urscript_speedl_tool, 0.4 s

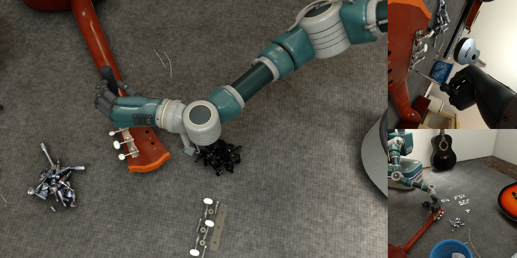R -105 858 532, -51 26 82, -85 -2 -52, 18, tips 4 28 123, 21 60 125, 4 63 126, -13 64 123, -27 60 109. Camera 1004, 7 88 46, 100 -8 0

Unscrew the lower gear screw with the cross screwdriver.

speedl(in_tool([0.004, -0.006, 0.000, 1.00, 0.00, 0.08]), a=5)
rq_move(245)
set_thumb([0.000, 0.000, 0.000])
set_index([0.000, 0.000, 0.000])
set_middle([0.000, 0.000, 0.000])
set_ring([0.000, 0.000, 0.000])
set_little([0.000, 0.000, 0.000])
